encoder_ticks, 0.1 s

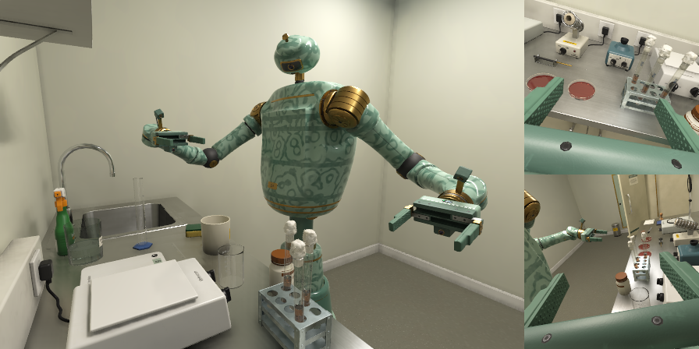R joints 47 22 -28 84 -92 103 -95, 445 -47 377, -31 95 -9, 95 31 -2, 110. L joints -53 9 63 113 -71 54 -94, 161 560 209, 97 7 -24, 7 -100 0, 110. Torso joints 510. Camera 697 823 406, -52 -84 -15, -85 53 0
2581,2294,1733,2999,1005,3221,969,110,1447,2145,2767,3329,1236,2662,975,110,510

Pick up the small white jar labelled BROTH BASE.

2596,2311,1713,3029,964,3199,1043,105,1426,2125,2723,3389,1202,2639,993,107,510
